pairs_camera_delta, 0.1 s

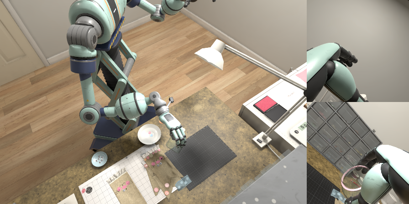R 112 178 981, 21 93 31, 46 19 -87, 63, tips 16 10 125, 21 87 125, 4 89 125, -12 86 122. L 199 -450 935, -15 77 -62, -87 19 45, 96, tips 15 12 123, 21 -106 124, 4 -106 125, -13 -107 122. Camera 1044, -9 -60 -79

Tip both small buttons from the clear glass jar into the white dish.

R: position x=+17 y=+8 z=-7 rotation rx=+4.6 ry=+7.4 rz=-1.8 grip=-15 thumb thumb_x=+1 thumb_y=+30 thumb_z=-5 index index_x=-1 index_y=-18 index_z=-1 middle middle_x=+0 middle_y=-9 middle_z=-1 ring ring_x=+1 ring_y=-5 ring_z=+0 | L: position x=+0 y=+0 z=+0 rotation rx=+0.0 ry=+0.1 rz=+0.0
